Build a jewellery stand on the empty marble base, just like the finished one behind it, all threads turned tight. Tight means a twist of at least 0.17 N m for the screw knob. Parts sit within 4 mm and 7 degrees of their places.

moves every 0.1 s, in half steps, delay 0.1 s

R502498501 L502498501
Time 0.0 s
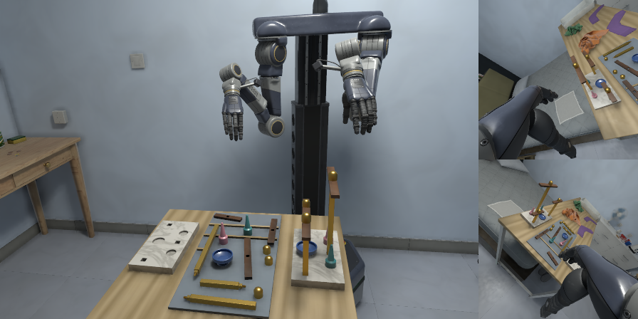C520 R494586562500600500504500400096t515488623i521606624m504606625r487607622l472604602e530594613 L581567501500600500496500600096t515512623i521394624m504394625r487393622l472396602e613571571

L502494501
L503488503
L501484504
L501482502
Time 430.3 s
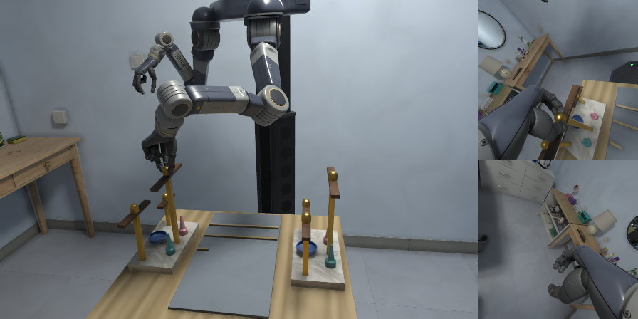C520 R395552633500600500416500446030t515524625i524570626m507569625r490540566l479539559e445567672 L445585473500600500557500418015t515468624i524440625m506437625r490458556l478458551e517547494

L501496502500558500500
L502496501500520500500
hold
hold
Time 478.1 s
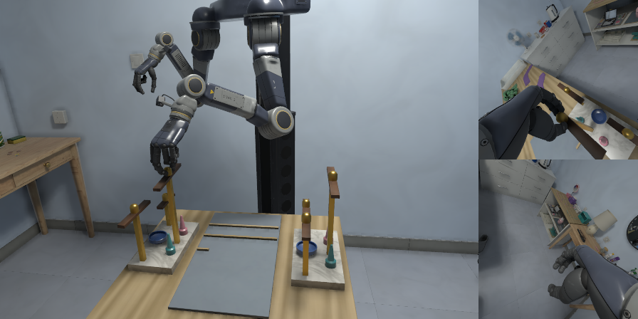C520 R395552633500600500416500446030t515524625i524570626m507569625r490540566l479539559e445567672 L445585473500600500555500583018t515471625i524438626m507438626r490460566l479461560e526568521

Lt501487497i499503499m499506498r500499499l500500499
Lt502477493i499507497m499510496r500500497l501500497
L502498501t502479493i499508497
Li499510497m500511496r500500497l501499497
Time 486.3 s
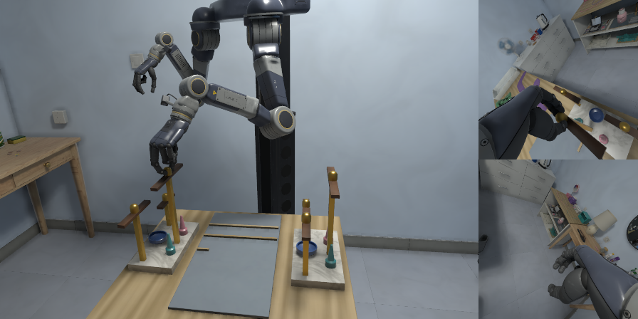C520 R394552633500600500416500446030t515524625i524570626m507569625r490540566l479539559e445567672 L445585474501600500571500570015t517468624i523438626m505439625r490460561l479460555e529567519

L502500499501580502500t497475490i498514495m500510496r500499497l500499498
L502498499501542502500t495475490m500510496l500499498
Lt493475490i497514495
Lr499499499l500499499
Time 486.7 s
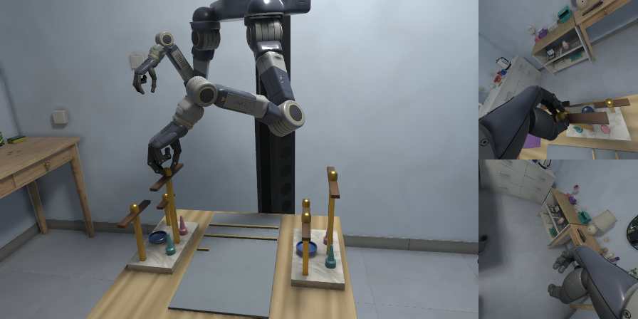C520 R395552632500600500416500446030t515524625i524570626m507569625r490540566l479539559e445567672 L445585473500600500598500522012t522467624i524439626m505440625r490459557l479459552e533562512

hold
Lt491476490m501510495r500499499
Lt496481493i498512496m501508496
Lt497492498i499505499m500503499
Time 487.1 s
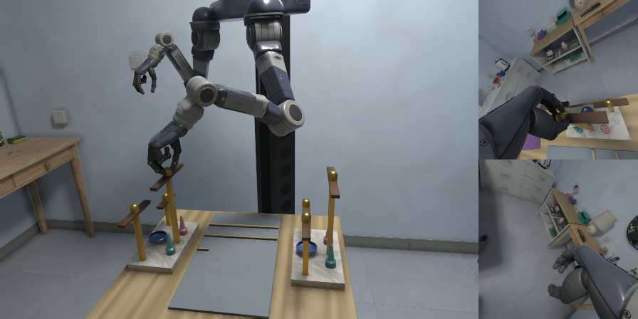C520 R395552633500600500416500446030t515524625i524570626m507569625r490540566l479539559e445567672 L445585473500600500598500522012t521467624i524439626m505440625r490458556l478458551e533562512

Lt500501500i500499500m500499500r500501500
Lt500502500i500498500m500498500
Lt499503500i500497500m500496500
Lt499503500i500496500m500496500
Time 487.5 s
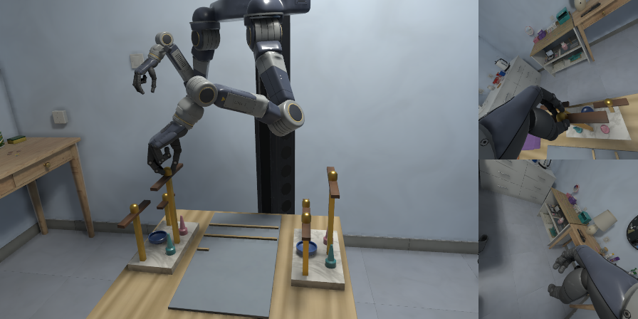C520 R395552633500600500416500446030t515524625i524570626m507569625r490540566l479539559e445567672 L445585473500600500598500522017t523469624i524436626m505438625r490459556l478458551e533562512

Lt496507500i500494500m500492500r500501502l500501501
Lt495505500m501494500r500501506l500502505
Lt495503500l500501504
Lt497501500l500501503
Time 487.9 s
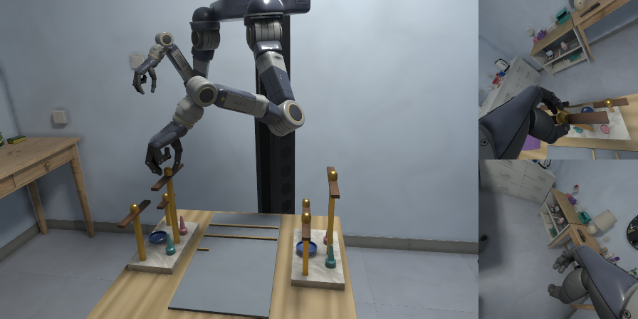C520 R395552633500600500416500446030t515524625i524570626m507569625r490540566l479539559e445567672 L445585473500600500598500522029t519475624i524431626m505431625r490460559l478460553e533562512

Lt498501500r500500502l500500502
Lm501500501r500500502
Lr500500502l501500502
Lt499502500i500499499m500498500r500500502
L501488502m500498500r500500502l500500502
L501476502i500499500l500500502
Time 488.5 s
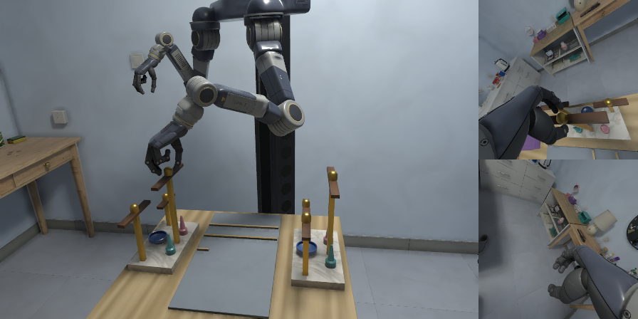C520 R395552633500600500416500446030t515524625i524570626m507569625r490540566l479539559e445567672 L445584473500600500598500522032t515477624i524430625m506429625r490460565l479460558e533562512

L502472501
L502472501e503486482
L501482502
L502494501
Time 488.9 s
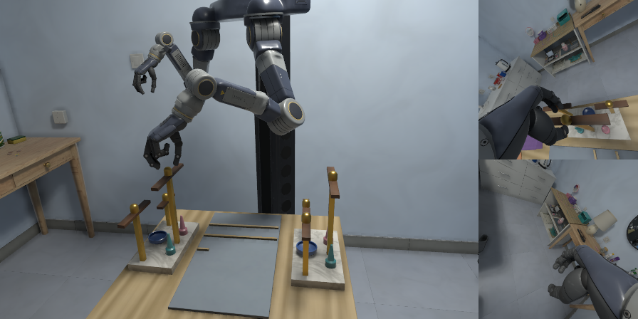C520 R395552633500600500416500446030t515524625i524570626m507569625r490540566l479539559e445567672 L445579473500600500598500522034t515478624i524429626m506428626r490460566l478460560e533560509

hold
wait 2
Lt500503501i499495501m500503498
Lt500513502i498485502m499516488
Lt500524501i494475501m499524472
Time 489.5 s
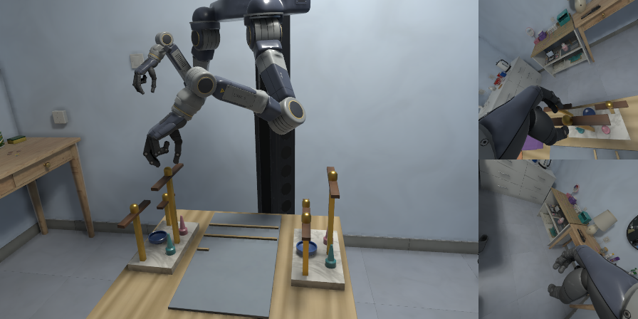C520 R395552633500600500416500446030t515524625i524570626m507569625r490540566l479539559e445567672 L445579473500600500598500522037t515480625i523426626m506431624r490460566l478460560e533560509

Lt500528498i493474498m500522457
Lt500521497i494482496m501509466
Lm501502484
Lm500501494
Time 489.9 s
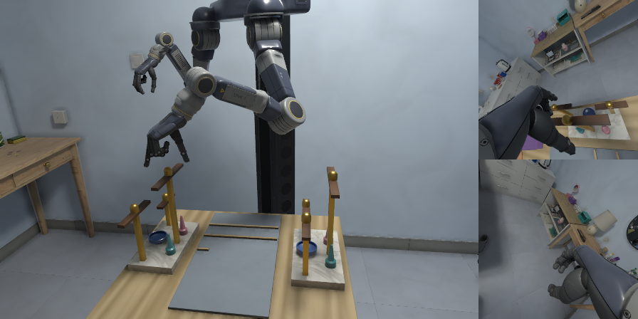C520 R395552633500600500416500446030t515524625i524570626m507569625r490540566l479539559e445567672 L445579473500600500598500522068t515510624i516397625m506455579r490460566l478460560e533560509

Lm500501496
Lt500493501i499503501
L501498502496498499500t500484501i499511501
L501498502491498498500t500485501i500511501
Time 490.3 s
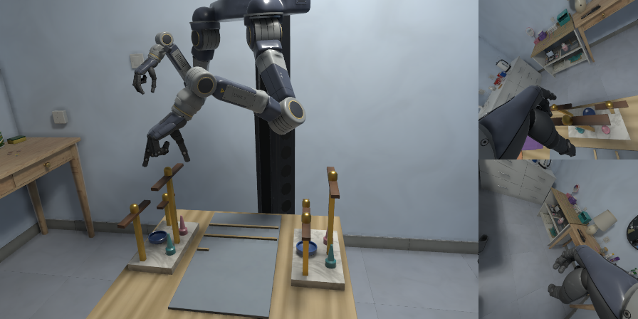C520 R395552633500600500416500446030t515524625i524570626m507569625r490540566l479539559e445567672 L445579473501600499597500522061t515504624i515400625m506456575r490460566l478460560e533560509

L502498506482496497500t500488500i500513500
L502498506473492493500t500488500i500512500
L500500506469490492500t500486500i500513500
L498500509468488490500t500487500i500512500
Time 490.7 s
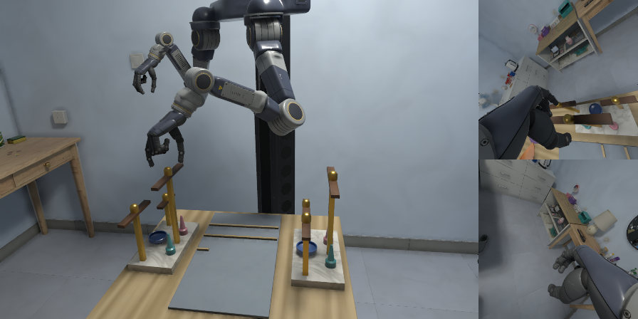C520 R395552633500600500416500446030t515524625i524570626m507569625r490540566l479539559e445567672 L445578473505599484596500527039t515489624i515415625m506456575r490460566l478460560e533561511

L500500508468488488500t500490500i500512500
L500500506466490489500t500501500i500502500
L499500504466490489500t501496499i501506499m500500498r500500499l500500499
L499500504468490488500t500497500i500505500m501500500r500500501l500501500e488504501
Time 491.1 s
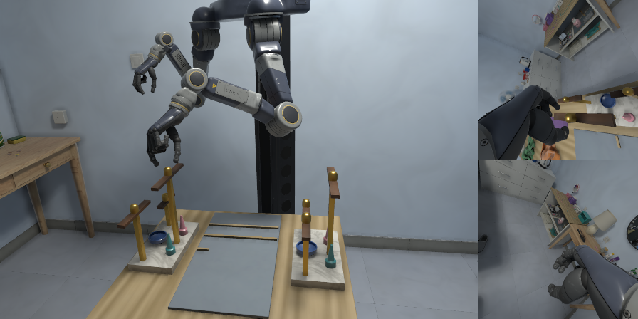C520 R395552633500600500416500446030t515524625i524570626m507569625r490540566l479539559e445567672 L445579474515591461594500535025t515480625i515425625m506456574r490460566l478460560e531564515

L500502506467490486500i500504500m500500501r500500501
L500502506467488486500t500499500m500500501
L499502504467488486500t501493499i501507499m500500498r500499498l501500499
L499502502469490484500t500498500i500502500m500500499r500500499l501500500
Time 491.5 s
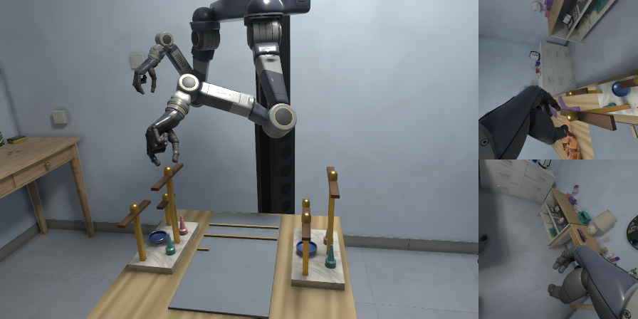C520 R395552633500600500416500446030t515524625i524570626m507569625r490540566l479539559e445567672 L445578474529574439590501544016t515475624i515431625m506456574r490460566l479461559e527565515

L499502504468490482500t500493499i500506499m500500499r500500499l500499499
L499502504469488484500t499503501i499497501m500500501r500500501l500500501e471492485
L501504502470490483500
L500504500475490484500
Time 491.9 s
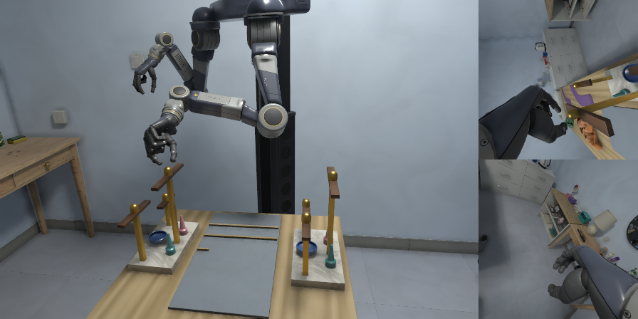C520 R395552633500600500416500446030t515524625i524570626m507569625r490540566l479539559e445567672 L445578474543553427586500551015t515474625i515431626m507457574r490460566l479461560e521564513

L501508502482492488500t500502500i500499500
L502514501490496494500
L502510501
L502504501
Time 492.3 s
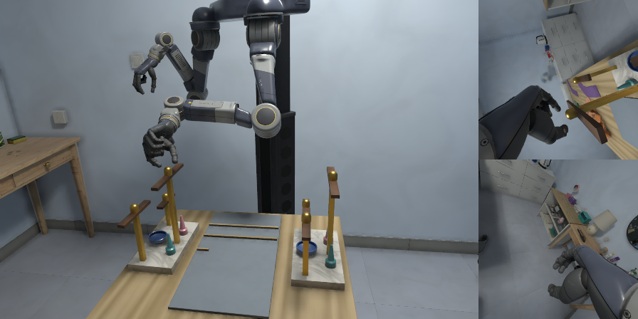C520 R394552633500600500416500446030t515524625i524570626m507569625r490540566l479539559e445567672 L445580474548544424584500554017t515476625i515430626m507456574r490460566l479461560e518564513

hold
hold
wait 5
L502506501
L502514501
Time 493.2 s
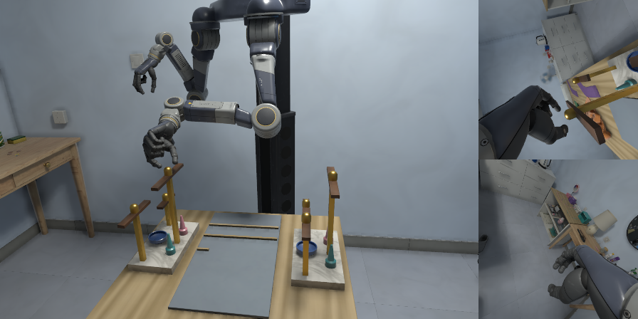C520 R395552633500600500416500446030t515524625i524570626m507569625r490540566l479539559e445567672 L445581474548544424584500554018t515476625i515430626m507456574r490460566l479461560e518564513

L502518501
L502520499
L502516499
L502510501
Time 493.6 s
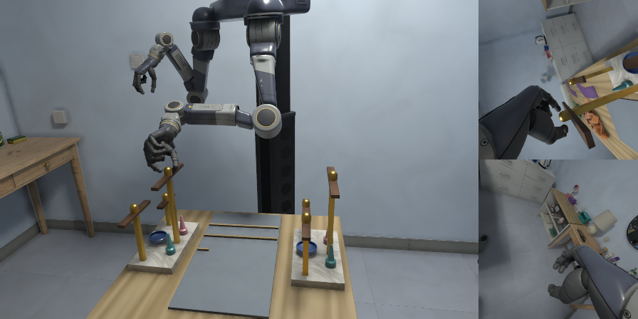C520 R395552633500600500416500446030t515524625i524570626m507569625r490540566l479539559e445567672 L445585474548544424584500554018t515476625i515430626m507456574r490460566l479461560e519565515

hold
hold
hold
L502500499t500494500i500506500
hold
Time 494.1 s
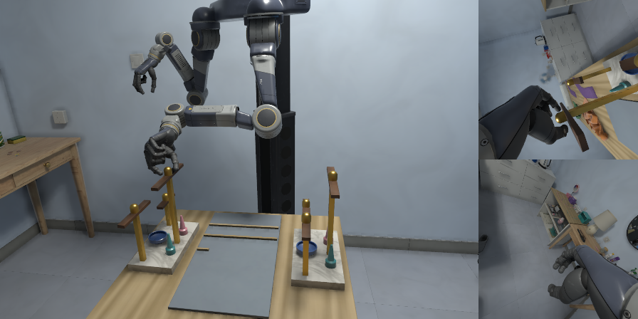C520 R395552633500600500416500446030t515524625i524570626m507569625r490540566l479539559e445567672 L445586475548544424584500554017t515476625i515431626m507456574r490460566l479461560e519565515

L504500499t500494500i500506500
Lt500495500i500506500
L502500501t501495499i501506499
Lt502484495i503517494m500500498r500500498l500499498
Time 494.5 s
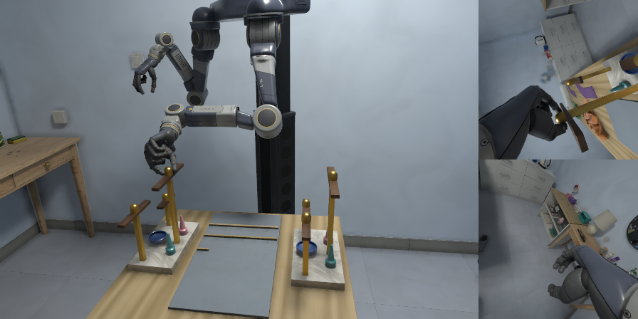C520 R395552633500600500416500446030t515524625i524570626m507569625r490540566l479539559e445567672 L445586474548544424584500554009t515470625i515436626m507456574r490460566l479461560e519565515

Lt503473489i505527488m500500497r500500497l501500497
Lt503469487i505529486m500500497l501500497
Lt503469487i505530486m500500497r500500497l501500497
L502500501499500498500i505530486m500500497r500500497
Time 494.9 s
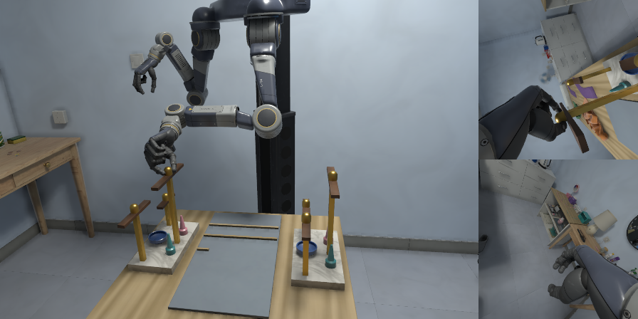C520 R395552633500600500416500446030t515524625i524570626m507569625r490540566l479539559e445567672 L445586474548544424584500554006t515469624i516438625m507456571r491460563l479461557e519565515

Lm500500497l500500498
L502500499500500500500m500500497r499500497l500500498
L502498499
Lm500500497r500499497l500499498
L504498501500508500500
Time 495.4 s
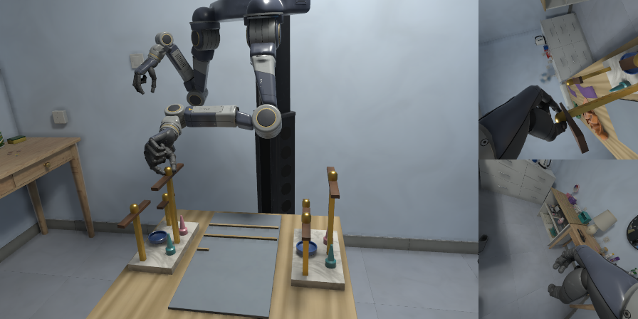C520 R395552633500600500416500446030t515524625i524570626m507569625r490540566l479539559e445567672 L445586474549544424584500554007t515469624i515438625m507456567r490460559l479461554e519565515

L506498500500520500500m500500497r500499498l500499498
L507498502500528500500e553494496
L507498504500532500500
L507498502500532500500m500499499r500499499l500499499
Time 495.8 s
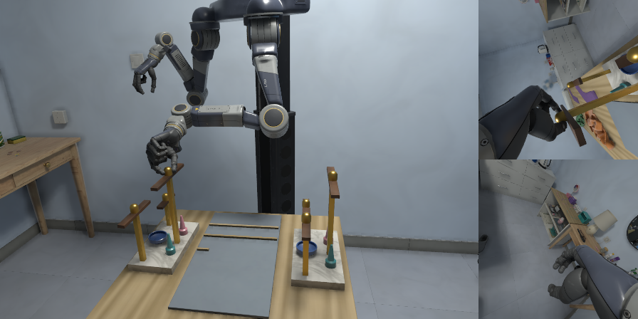C520 R394552633501600500416500446030t515524625i524570626m507569625r490540566l479539559e445567672 L445586474539544419590500543006t516468624i515438626m507456563r490459557l479459552e526565515

L506498500501532502500
L504500501501524502500t501474490i505528488r499498499
L505500503500512500500t500483494i504521492
Lt500487496i503517494
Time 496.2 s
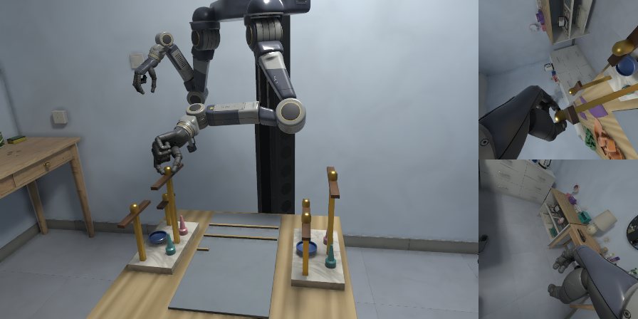C520 R395552633500600500416500446030t515524625i524570626m507569625r490540566l479539559e445567672 L445586474519544412598500522006t516467624i516438626m507455562r490458556l478458551e538560511

Lt500483494i503520492
Lt500480493i503523491
Lt500490497i501512496
Lt500501500i501500500
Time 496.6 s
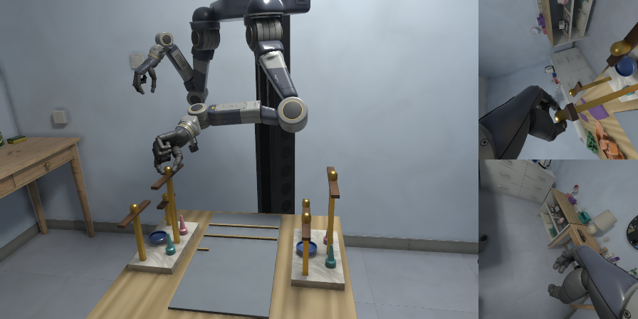C520 R395552633500600500416500446030t515524625i524570626m507569625r490540566l479539559e445567672 L446586475518544412598500520006t516467624i516438626m507455562r490457556l478458551e539560511

Lt500502500i501498500
Lt500502500i500498500
Lt500503500i500497500
Lt500505500i500495500m500501503r500501502l500501501
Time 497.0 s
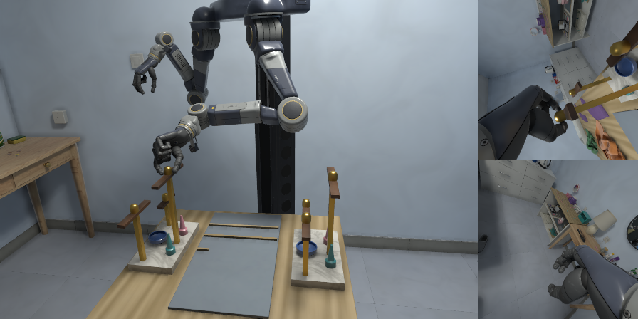C520 R395552633500600500416500446030t515524625i524570626m507569625r490540566l479539559e445567672 L446586475518544412598500520010t516470624i516435626m507455562r490457556l478458551e539560511

Li500496500m500501507r501503503l501502505
Lt499503500m500502507r500502506l500501504
Li499500499m499500506r500501504l501502504
Lm499500505l501501504
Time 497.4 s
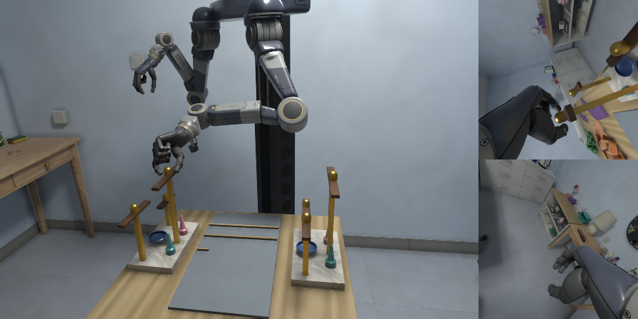C520 R395552633500600500416500446030t515524625i524570626m507569625r490540566l479539559e445567672 L446586475518544412598500520016t515475624i516430626m507457569r490460561l478460555e539560511

Lm500500502r500500502l501501504
Lm500500502r500500502
Lr500500502
L500498500t500496500i500503500m500499502r500500503
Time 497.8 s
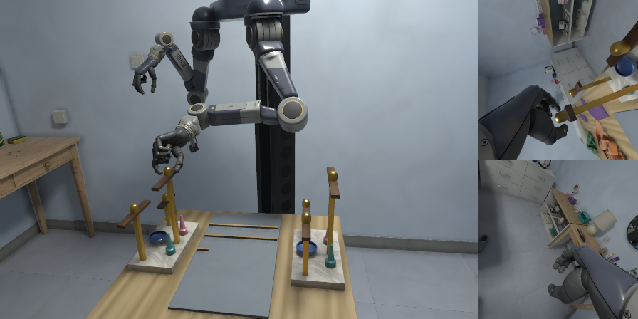C520 R395552633500600500416500446030t515524625i524570626m507569625r490540566l479539559e445567672 L446586475518544412598500520016t515475624i515431625m506457573r490460564l479461559e539560511

hold
L501498502t500496500
Lt500497500i500503500
L501498502t500497500i500503500
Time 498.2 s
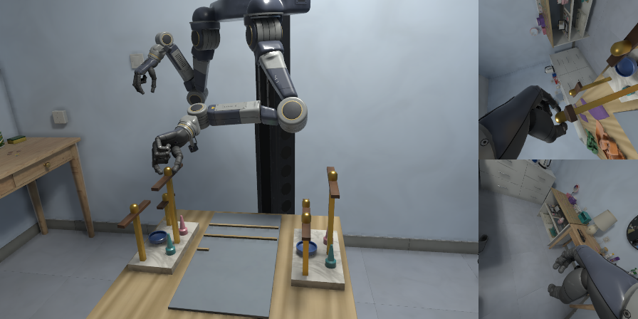C520 R395552633500600500416500446030t515524625i524570626m507569625r490540566l479539559e445567672 L445586475518544412598500520011t515471624i515434625m506456574r490460566l479461559e538560511

Lt500497500i500503500
Lt500499500i500501500
Lt500493498i501507498m500500498r500500498l500499499
Lt500492498i501508498m500500497r500500497l501500497
Lt500494498i500506498m500500497r500500497l501500497
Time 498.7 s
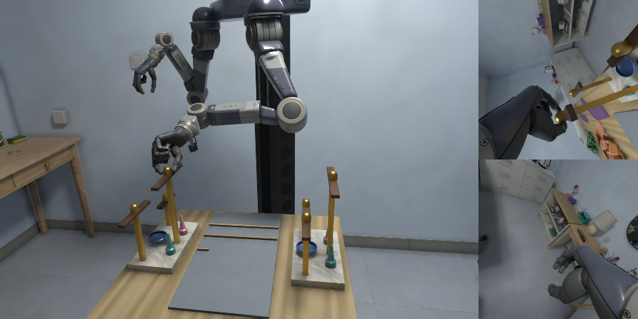C520 R395552633500600500416500446030t515524625i524570626m507569625r490540566l479539559e445567672 L445586475518544412598500520008t515469624i516435625m506456573r490460565l479461559e538560511

Lt500493498i500507498m500500497r500500497l501500497
Li501507498m500500497r500500497
Lm500500497r500500497l500500498
Lt500492498i501508498m500500497r500500497l500500498
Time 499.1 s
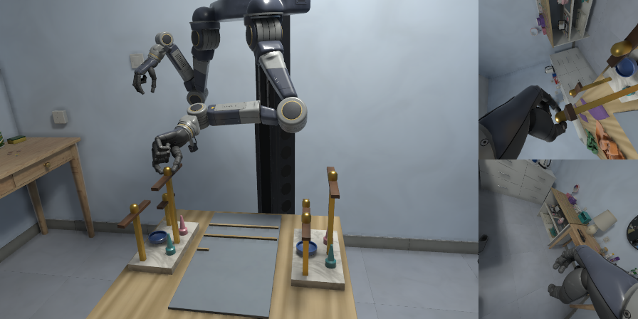C520 R395552633500600500416500446030t515524625i524570626m507569625r490540566l479539559e445567672 L445586475518544412598500520008t515469624i515436625m507456569r490460561l479461555e538560511

Lm500500497l500499498
Lt501486496i502513496m500500497r500499498
Lt502479493i503520493m500500497l500499499
Lt502478492i504521493m500500497r500499498l500499499
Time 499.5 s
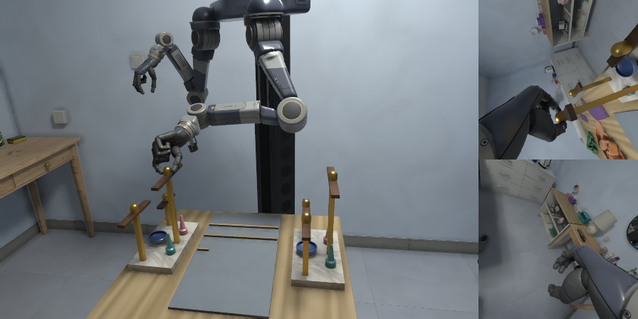C520 R395552633500600500416500446030t515524625i524570626m507569625r490540566l479539559e445567672 L445586475518544412598500520007t515468624i515436625m507456565r490459558l479460553e538560511

Lt502478492i504522492m500499498l500499499
L502498501501504502500t502477492r500499499l500499499
L504500501501516502500t502476490i503524490l500499499
L506500500500524500500t502475490i504525490r499499499
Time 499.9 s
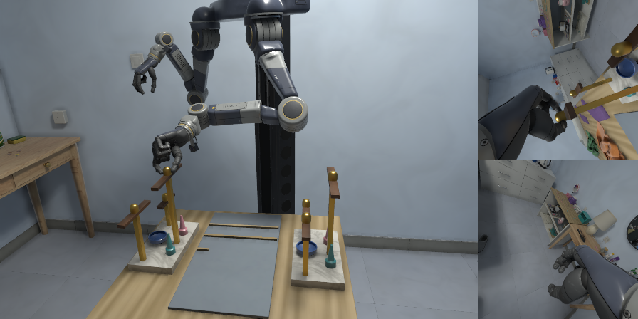C520 R395552633500600500416500446030t515524625i524570626m507569625r490540566l479539559e445567672 L445586475515544412598501517007t516468624i516436625m507455563r490458557l478459551e539559511

L508498500500526500500r499499499
L507500502500526500500t502475490i502527489
L507502502499526498500t501470487i494530486
L506500498499520498500t505467484i496531484r500499500
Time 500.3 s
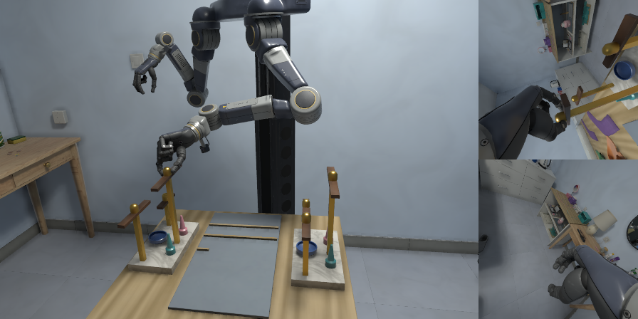C520 R395552633500600500416500446030t515524625i524570626m507569625r490540566l479539559e445567672 L445586475497544410600501497006t515467624i521438625m507455563r490458556l478458551e548552506

Li503530485
hold
L501496502500500500500t504472487i504526487
L501498502
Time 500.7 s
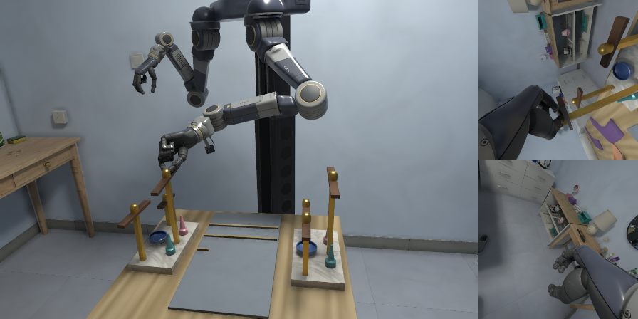C520 R395552633500600500416500446030t515524625i524570626m507569625r490540566l479539559e445567672 L446586475492544410600500491000t516457620i518448621m507455563r490457556l478458551e551548504

Lt500507504i498492504m499502511r500503510l501503509
Lt500504504i498495504
Lt500502503i499497503
Lt500499501i500503500
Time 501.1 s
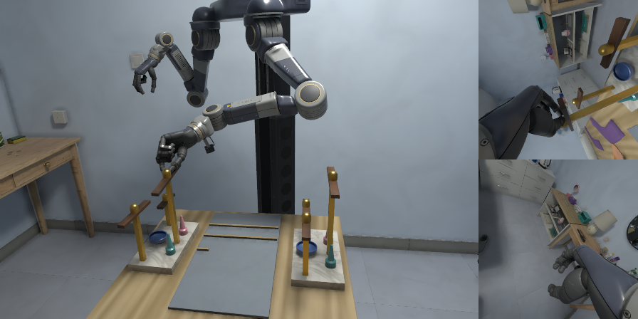C520 R395552633500600500416500446030t515524625i524570626m507569625r490540566l479539559e445567672 L445586475492544410600500491000t515458624i516443626m506457573r490460566l479461560e551548504

Lt500498500i501507499
L502500499t501491497i502512496m500500499r500500499l500500499
Lt501493497i502509496
Lt500503499i500498498m500499500
